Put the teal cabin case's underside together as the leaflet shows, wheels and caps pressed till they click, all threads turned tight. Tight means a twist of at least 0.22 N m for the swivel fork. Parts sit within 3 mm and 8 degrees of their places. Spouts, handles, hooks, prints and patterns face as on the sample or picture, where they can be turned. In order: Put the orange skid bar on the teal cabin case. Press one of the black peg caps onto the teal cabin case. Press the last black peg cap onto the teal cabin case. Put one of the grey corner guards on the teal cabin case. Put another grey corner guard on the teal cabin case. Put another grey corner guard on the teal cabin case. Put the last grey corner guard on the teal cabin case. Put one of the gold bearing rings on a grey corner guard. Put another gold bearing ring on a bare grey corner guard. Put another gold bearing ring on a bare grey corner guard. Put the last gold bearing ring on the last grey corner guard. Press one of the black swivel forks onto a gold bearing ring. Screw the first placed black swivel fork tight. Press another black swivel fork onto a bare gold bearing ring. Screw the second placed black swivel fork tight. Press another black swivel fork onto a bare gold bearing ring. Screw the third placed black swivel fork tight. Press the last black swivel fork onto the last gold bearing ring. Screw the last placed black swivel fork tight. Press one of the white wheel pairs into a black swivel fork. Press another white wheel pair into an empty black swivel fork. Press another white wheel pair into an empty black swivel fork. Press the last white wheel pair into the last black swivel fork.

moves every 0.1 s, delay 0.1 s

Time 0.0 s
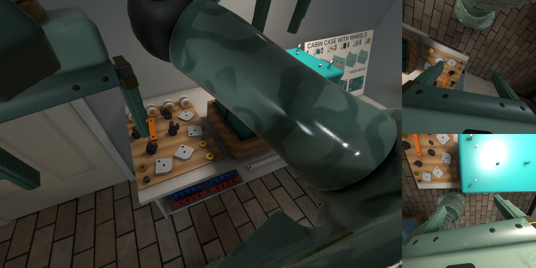C549 R539531346501600500582499557110e492513304 L468541277499600500418500443110e407494239 E466549

hold
R501498499
R501495499e501496499 Le500499500
R501491499e502492497 Le499498500
R501488498e503488496 L500500499e499496500
R501485498e503485495 Le499496500
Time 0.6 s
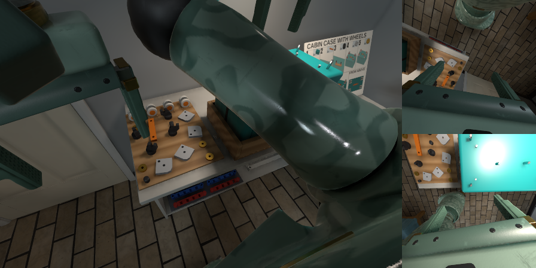C549 R539530346501600500582499557110e492511304 L467542278499600500418500443110e406495240 E466549

R500483499e504483494 Le499495500
R500481500e504480494 L500501500e499494501
R500479500e505479494 Le499493500
R501479499e505479494 L501500499e499494500
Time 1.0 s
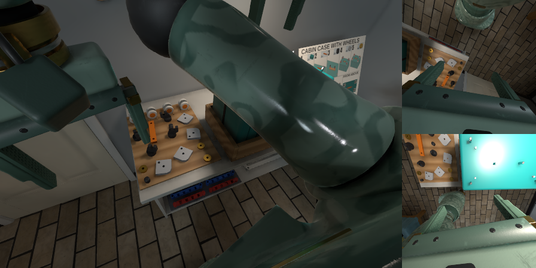C549 R537531348501600500582499557110e492512305 L465549281499600500418499443110e404499242 E466549

R500479500e505479494 Le500494500
R500480500e504480495 Le500494499
R500481500e504481495 Le500494499
R500483500e504483496 Le500494499
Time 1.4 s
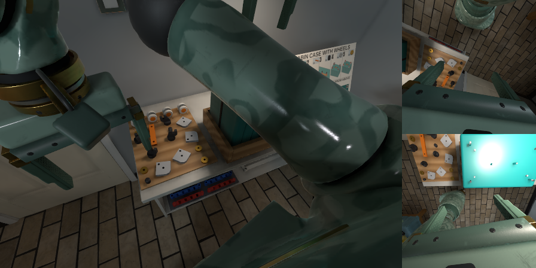C549 R534531352501600500582499557110e492510306 L463559284499600500418500443110e402506246 E466549

R500485500e503485496 L501498500e500494499
R500489500e502489497 Le500497500
R500493500e501492498 L500499500e500497499
R500497500
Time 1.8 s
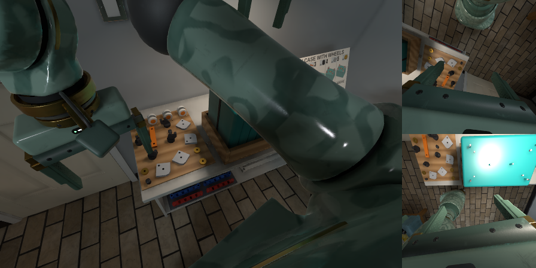C549 R533531354501600500582499557110e491512307 L462564287499600500418500443110e400510248 E466549

hold
hold
hold
hold
B501498497
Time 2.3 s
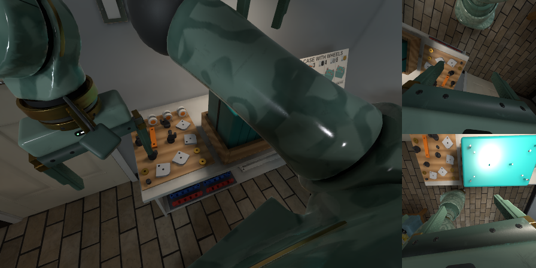C549 R532532355501600500582499557110e491512307 L461565287499600500418500443110e400510248 E466549

B503495492
L501499500 B506489484
B510484476
B513478468
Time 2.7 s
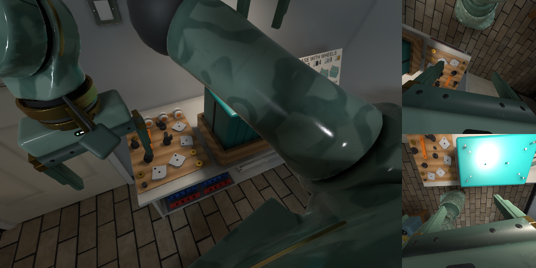C549 R532531355501600501582499557110e490512306 L461565287500600500418500443110e400510247 E466549

B515474461
B517470454
B519466448
B520462445
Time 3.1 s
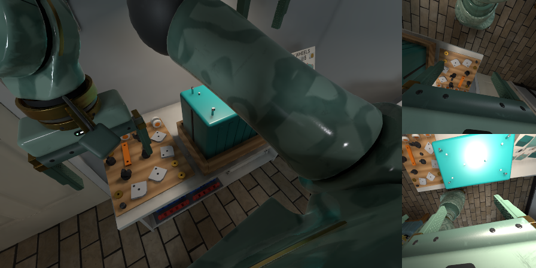C549 R532531355501600500582499557110e491512307 L461565287500600500418500443110e401510248 E466549

B522459441
B523457437
B524456435
B523456434
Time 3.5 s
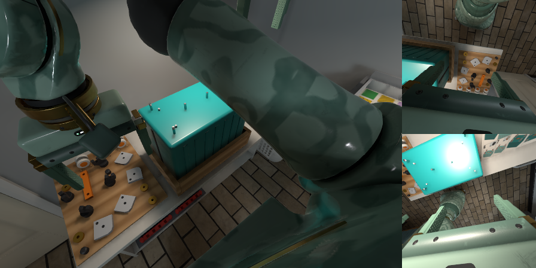C549 R532532355501600500582499557110e491512307 L461565287499600500418500443110e401510248 E466549

B523457435
B523457436
B523458439
B522460442
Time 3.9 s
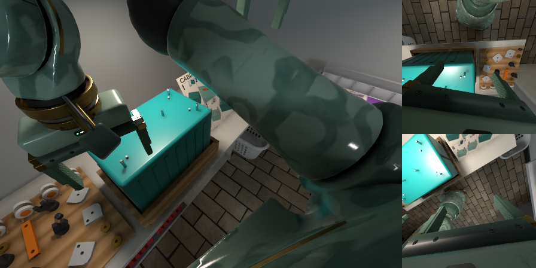C549 R532532355501600500582499557110e488512304 L461565287499600500418500443110e399510243 E466549

B520463446
B518468451
B516472457
B514476463
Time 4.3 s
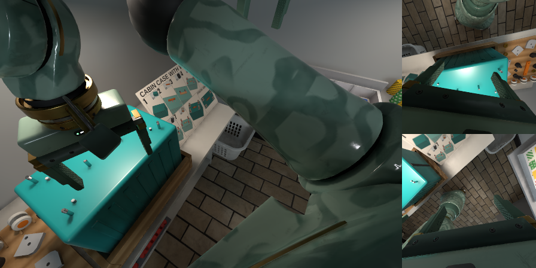C549 R532532355500600500582499557110e491512307 L461565287499600500418499443110e400510248 E466549

B511480471
B508485478
B505491487
hold
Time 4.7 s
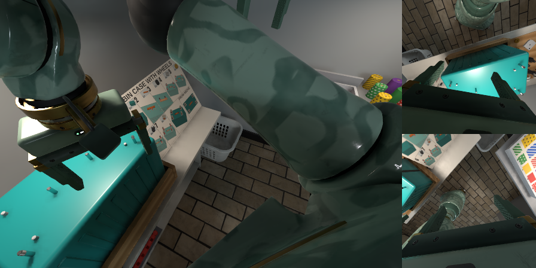C549 R532532355500600500582500557110e490512306 L461565287499600500418499443110e400510247 E466549

hold
hold
hold
hold
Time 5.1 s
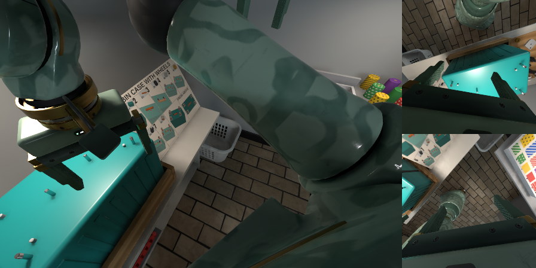C549 R532532355501600500582499557110e491512307 L461565287499600500418500443110e400510248 E466549

hold
hold
E502500
E515499
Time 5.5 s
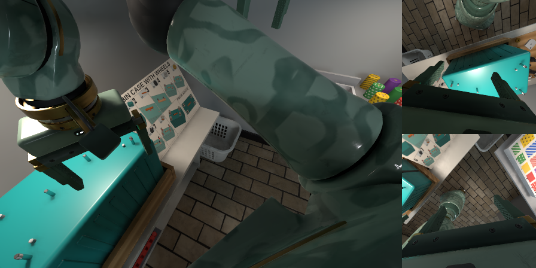C549 R532532355501600500582499557110e491512307 L461565287499600500418500443110e400510248 E466549

E541498
E574496
E607494
E633492
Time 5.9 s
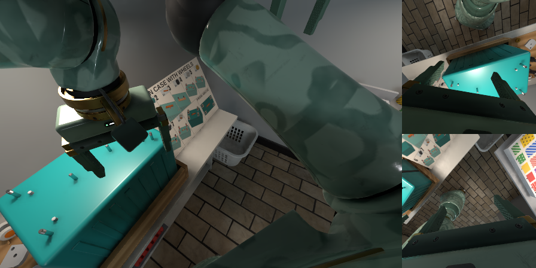C548 R562532343501600500594499535110e510512306 L476565294499600500406500465110e408510272 E480548

E650491
E656491
E651492
E633493
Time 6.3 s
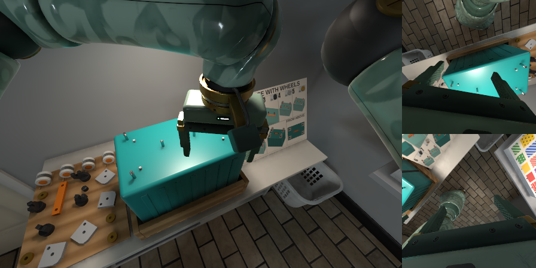C546 R617533284501600500596499473110e553513285 L519566295500600501404500527110e450511317 E516546

E605494
E569496
hold
hold
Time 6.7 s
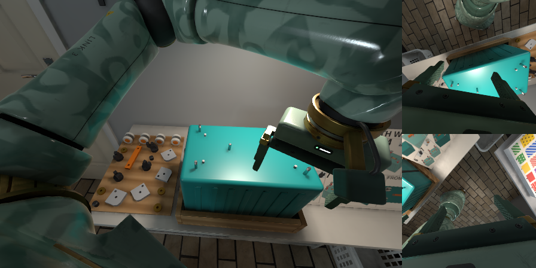C545 R628533238501600500580499440110e570513262 L541567284500600501420500560110e485512329 E537545

hold
hold
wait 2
L499499500
L494497503500499500500
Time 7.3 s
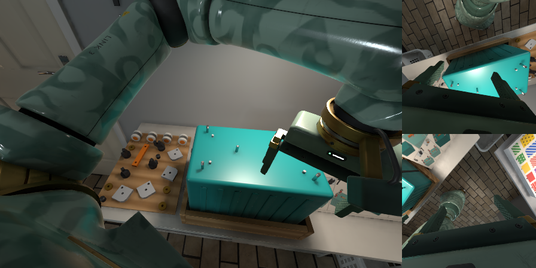C545 R628533235500600500579499439110e570513261 L542567283500600501421500561110e487512329 E538545

L487496507500498500500
L475499515500497500500
L464504523500496500460
L456508528500496500460e452510520
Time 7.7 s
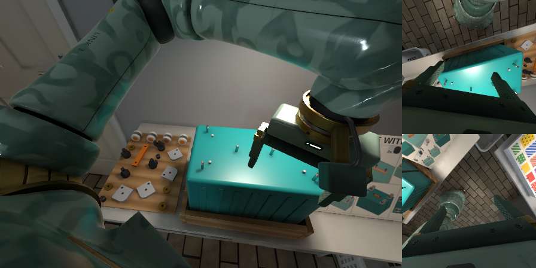C545 R628533235500600500579499439110e570513261 L533567289500600501419500558101e476511334 E538545

L454510529500496500460e446513519
L454511529500496500463e443515515
L453511529500496501500e441515510
L452512530500496501500e438518505
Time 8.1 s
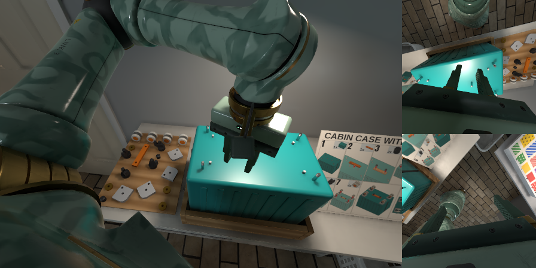C545 R629533236500600500579499439110e570513261 L514571301501600500416500554034e452518341 E538545

L453511530501496501500e439519500
L454511530501496501500
L455510530500497501500
L454512530500497501500
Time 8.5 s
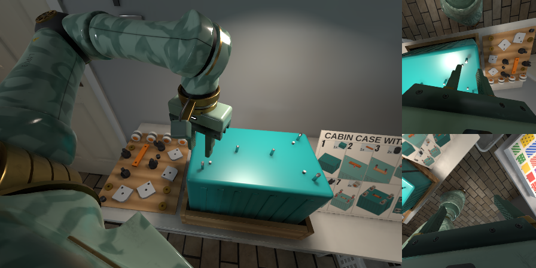C545 R628533236500600500579499439110e570513261 L495576314500600500413500549034e426526338 E538545

L454514531501496500500
L455517531501496500500
L457519531500496501500
L459523531500496501500
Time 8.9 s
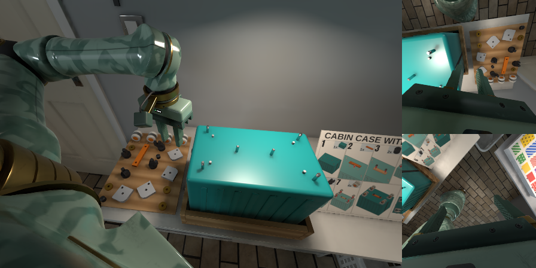C545 R629533236500600500579499439110e570513260 L478582325501600500411501545034e408533331 E538545

L462527530501496500500
L464530530501496500500
L465533530501496500500
L467536530500495500500
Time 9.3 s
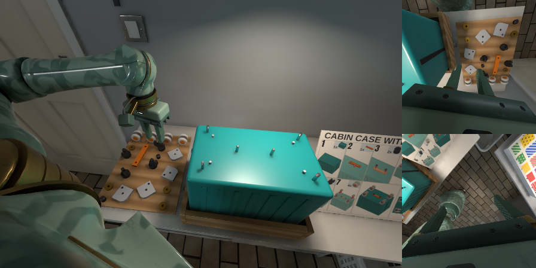C545 R629533236500600500579499439110e570513261 L461595339501600500408501539034e392540316 E538545

L469538530500495500500
L470538530501496501500
L469538530501496500500
L468538530501496500500
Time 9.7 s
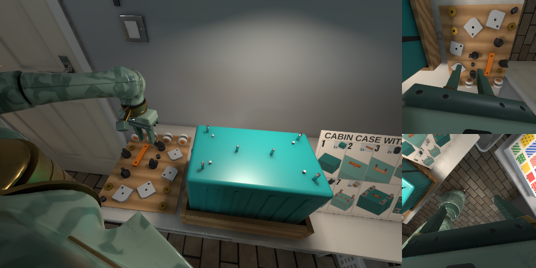C545 R628533236500600500579499439110e570513261 L448611351500600499406501533034e388541312 E538545

L468536530501495500500
L468536530501495500500
L469536530501495500500
L473535526501496500500
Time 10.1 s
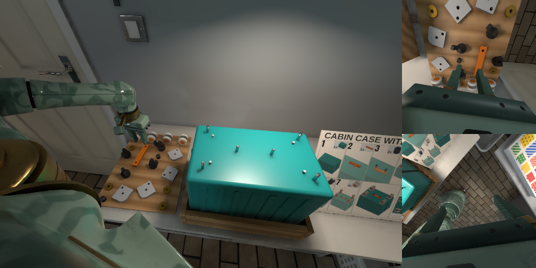C545 R628533236500600500579499439110e570513261 L435626362501600499404501527034e390542314 E538545

L478532521501496500500
L487523513501497501500
L494513506501498501500
L498506502
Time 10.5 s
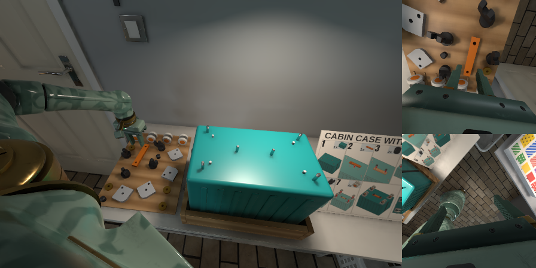C545 R628533235501600500579499439110e570513260 L429636368500600499403500523034e393543317 E538545

hold
hold
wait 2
L500505498
L499512497
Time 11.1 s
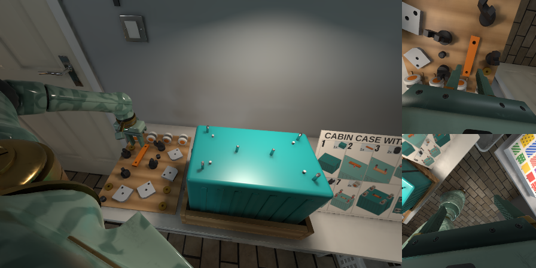C545 R628533236501600499579499439110e570513261 L429637368500600500403500522034e393543318 E538545

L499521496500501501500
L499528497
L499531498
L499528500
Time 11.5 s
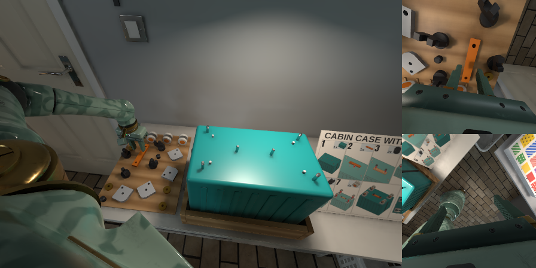C545 R628533236501600500579499439110e570513261 L428647367499600500403499523034e397546322 E538545

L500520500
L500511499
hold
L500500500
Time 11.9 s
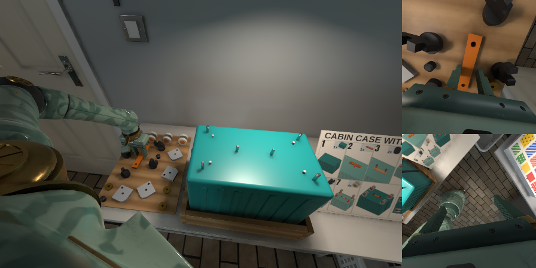C545 R628533236501600500579499439110e570513261 L428654367499600500403499523034e400548324 E538545

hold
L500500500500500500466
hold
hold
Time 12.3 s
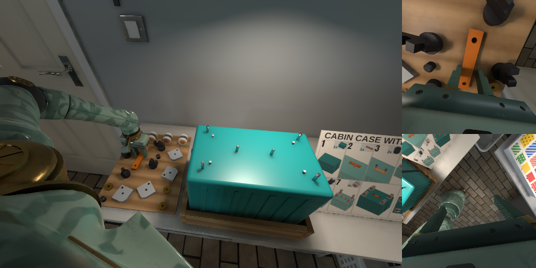C545 R628533236501600500579499439110e570513261 L428654367499600500403499523023e400548324 E538545

hold
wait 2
L500493500
L501483500
L505469499500506500500
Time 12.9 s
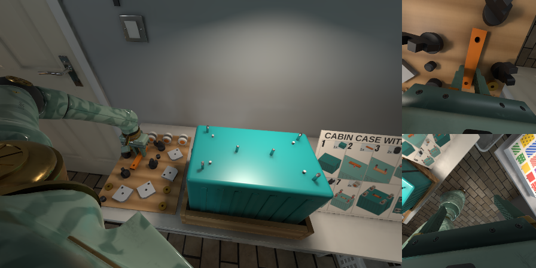C545 R628533235501600499579499439110e570513260 L428651367499600500403499523022e399547323 E538545

L511458497500512500500
L519452496500515500500
L526451494500517500500
L530453493500518500500
